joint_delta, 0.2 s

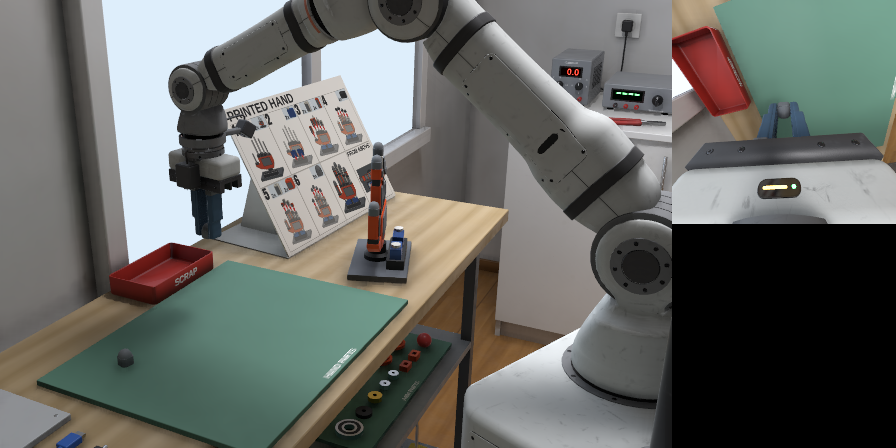R joints -21 43 75 0 62 -83, 664 228 145, -1 0 -100, -97 -23 1, 18. Torso joints 475. Base. Camera -359 812 600, 72 -59 -36, -64 -77 0

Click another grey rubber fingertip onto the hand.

R545480512499509328482 B500500500
